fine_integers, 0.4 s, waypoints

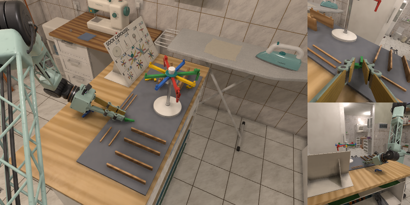R 739 75 884, 11 -89 -45, -96 -21 17, 26. Base. Camera 70 -247 1726, 68 15 -72, 24 -97 3
73889,7518,88365,17594,-12733,9110,2648,0,0,0

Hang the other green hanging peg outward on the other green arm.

74886,5867,95739,17326,-16429,7979,0,-4,-47,-5
